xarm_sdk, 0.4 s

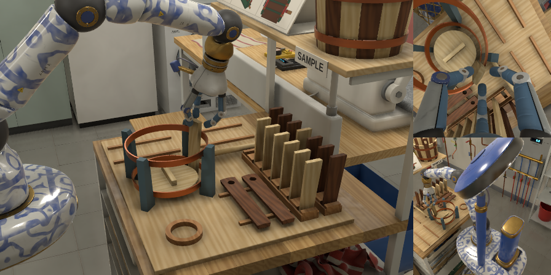R 551 45 1054, -21 23 -95, 92 38 -11, 34, tips 0 -26 147, 21 12 147, -21 12 146. Base. Camera 171 -1031 1565, 31 84 -44, 93 -36 -2
arm.set_servo_cartesian([550.7, 45.2, 1054.0, -173.5, -16.6, 110.9])
arm.set_gripper_position(202)
arm.move_thumb(0.0, -25.9, 146.7)
arm.move_index(21.2, 12.3, 146.6)
arm.move_middle(-21.0, 12.2, 146.2)
base.move(0.0, 0.0, 0.0)

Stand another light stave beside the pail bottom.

arm.set_servo_cartesian([574.5, 31.3, 1074.9, -180.5, -10.8, 127.6])
arm.move_thumb(0.0, -25.5, 146.7)
arm.move_index(21.4, 12.6, 146.2)
arm.move_middle(-21.2, 12.2, 145.9)
base.move(0.0, 0.1, 0.0)
